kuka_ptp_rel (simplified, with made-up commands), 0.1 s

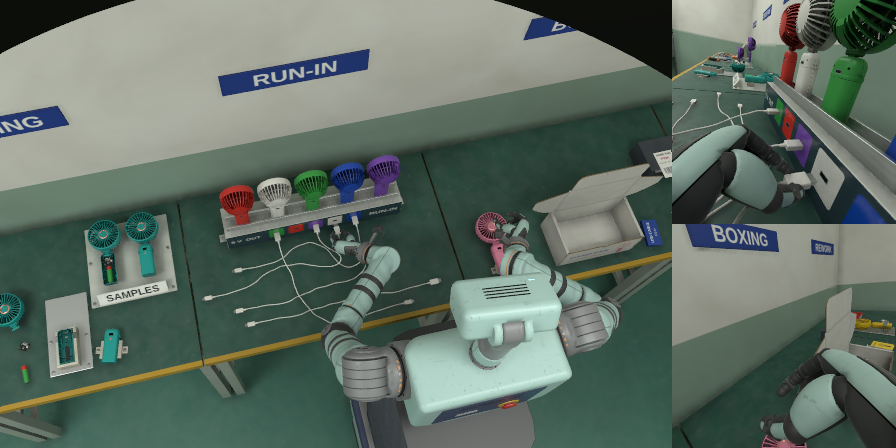R joints 8 40 -31 144 117 126 -96, 392 -248 255, 75 25 -62, 31 -95 -1, 14, tips 13 21 105, 13 58 105, 6 37 62. L joints 27 10 -45 71 110 103 -48, 529 172 56, 82 2 -57, 3 -100 1, 4, tips 13 -29 104, 13 -53 106, 6 -38 53. Torso joints 373. Base. Camera -228 397 1894, 39 -11 -91, -23 -97 2

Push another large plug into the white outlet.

R: GRIP(14.1)
L: GRIP(0.0)
